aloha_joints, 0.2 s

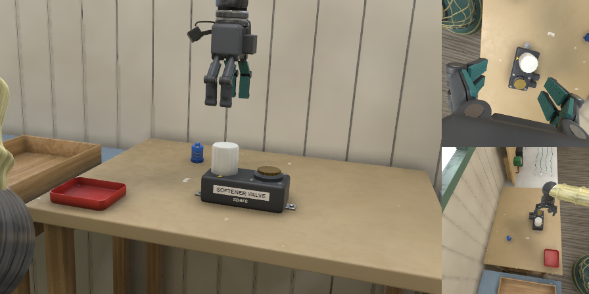R joints 150 -14 -48 104 34 -67 56, 630 -485 228, 0 0 -100, 94 -34 0, 104. Torso joints 488. Base. Camera -311 -457 386, 96 -2 -26, -1 -100 4
[2.614, -0.240, -0.830, 1.811, 0.585, -1.173, 0.971, 0.93, 0.488, 0.000, 0.000, 0.000]

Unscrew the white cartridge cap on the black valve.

[2.570, -0.244, -0.836, 1.799, 0.632, -1.158, 1.330, 0.90, 0.489, 0.000, 0.000, 0.000]
